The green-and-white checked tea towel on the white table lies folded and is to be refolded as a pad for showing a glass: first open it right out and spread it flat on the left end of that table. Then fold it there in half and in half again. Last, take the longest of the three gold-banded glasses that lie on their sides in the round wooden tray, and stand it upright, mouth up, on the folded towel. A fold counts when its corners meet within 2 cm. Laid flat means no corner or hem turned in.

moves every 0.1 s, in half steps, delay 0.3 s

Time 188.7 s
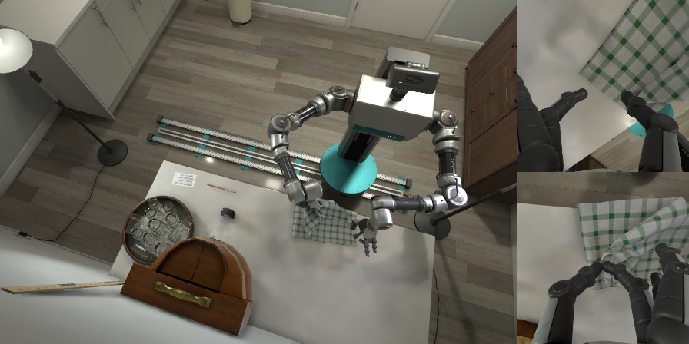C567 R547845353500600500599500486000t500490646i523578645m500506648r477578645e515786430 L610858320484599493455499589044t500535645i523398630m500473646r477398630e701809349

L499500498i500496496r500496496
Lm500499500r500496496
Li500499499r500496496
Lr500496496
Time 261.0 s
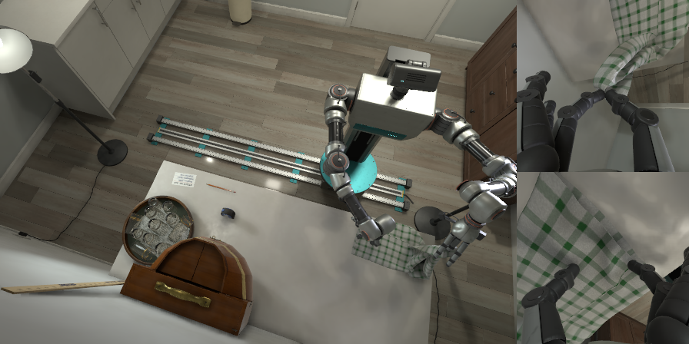C567 R625869321500600500457500591068t500457645i523602629m500543647r477603629e579803389 L671784293487591460566538564000t500512646i523422645m500496648r477422645e742772356

R501502495m500498500
hold
hold
hold
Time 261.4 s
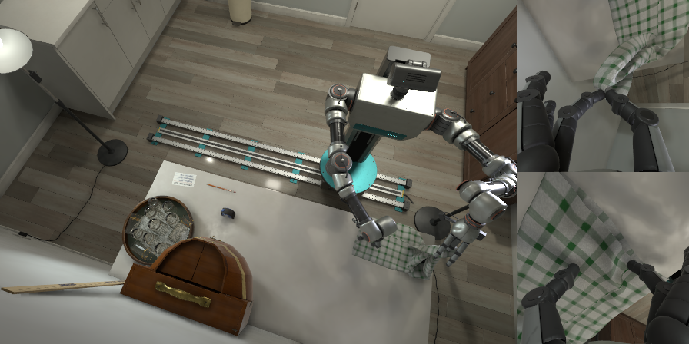C567 R626869319500600501457500591067t500457645i523602629m500542646r477603629e583803389 L671784293487591460566538565000t500512646i523422645m500496648r477422645e742772356

hold
R499502503500500500500t500505500m500494500
R497502507501500502500m500495500
R495502508m500495500
R496502509503502501500t500505500m500495500
R495502510t500505500m500495500
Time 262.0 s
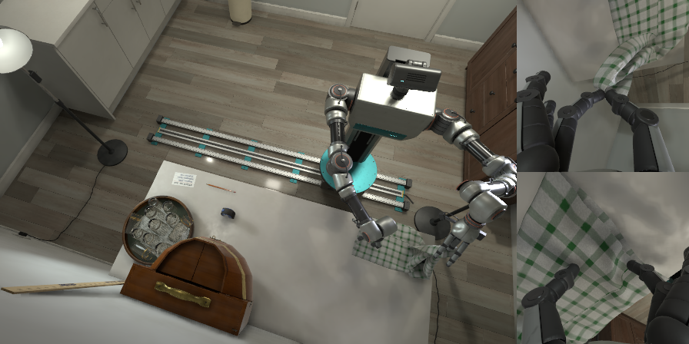C567 R626869319500600501458500591066t500457645i523602629m500541646r477603629e582803389 L671784293487591460566538564000t500512646i523422645m500496648r477422645e742772356

R495502510m500495500
R495502510t500505500m500495500
R496502509t500505500m500496500
Rm500496500
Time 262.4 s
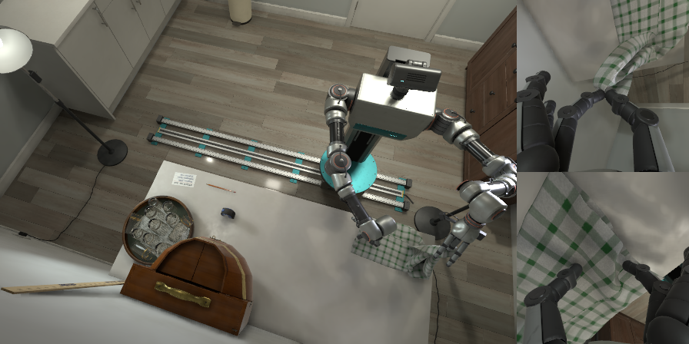C567 R625869322499600502458498591054t500462645i523602629m500534646r477603629e579803389 L671784293487591460566538565000t500512646i523422645m500496648r477422645e742772356

R499502503t500505500m500496500
Rt500505500m500496500
Rm500496500
Rt500505500m500496500
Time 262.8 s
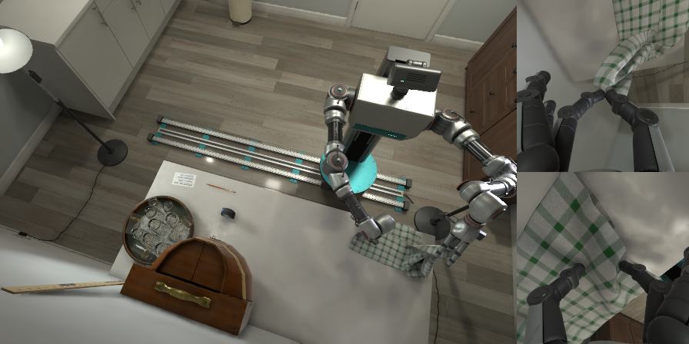C567 R624869323499600502458498591047t500466645i523602629m500530646r477603629e577803390 L671784293487591460566538564000t500512646i523422645m500496648r477422645e742772356

R500502500t500505500m500496500
Rm500496500
Rt500505500m500496500
Rt500505500m500496500
